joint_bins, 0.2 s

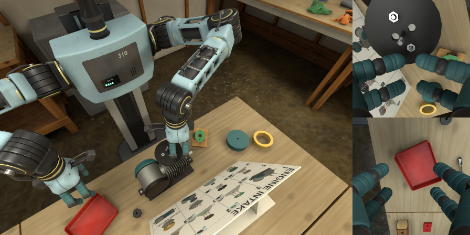R joints 127 66 -117 118 106 -89 49, 411 -264 216, 0 0 -100, 100 0 0, 54, tips 18 -35 131, 19 35 131, -19 34 131, -19 -35 131. L joints 111 23 -103 95 109 -84 41, 455 43 204, 0 0 -100, -88 47 0, 10, tips 19 12 109, 19 -14 108, -19 -14 108, -19 14 108. Torso joints 653. Base. Camera 706 -87 723, -54 28 -79, 54 84 -7

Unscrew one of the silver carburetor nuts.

128 128 128 128 128 128 128 123 128 128 128 128 128 128 128 128 128 128 128 128 126 128 127 129 126 129 128 12 128 128 128 128 129 128 128 129 128 128 127 128 128 128 128 128
